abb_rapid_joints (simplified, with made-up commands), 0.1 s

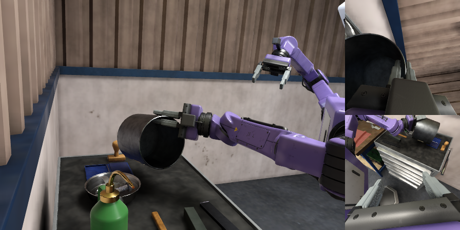R joints 142 67 85 124 122 77 -44, 339 -87 316, 16 73 -66, 99 -11 12, 94. L joints 144 80 37 131 -18 67 -31, 584 339 219, 99 17 3, 3 -35 94, 13. Torso joints 745. Camera 232 1030 405, 40 -89 -22, -91 -42 6
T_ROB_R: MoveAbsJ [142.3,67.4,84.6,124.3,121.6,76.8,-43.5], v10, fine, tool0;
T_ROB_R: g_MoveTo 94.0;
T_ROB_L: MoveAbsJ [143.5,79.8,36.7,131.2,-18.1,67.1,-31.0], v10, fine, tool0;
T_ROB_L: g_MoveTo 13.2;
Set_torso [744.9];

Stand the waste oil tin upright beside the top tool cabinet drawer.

T_ROB_R: MoveAbsJ [142.3,67.5,84.6,124.3,121.6,76.8,-43.5], v10, fine, tool0;
T_ROB_L: MoveAbsJ [149.7,76.1,37.6,132.7,-0.2,70.3,-48.1], v300, fine, tool0;
T_ROB_L: g_MoveTo 0.3;
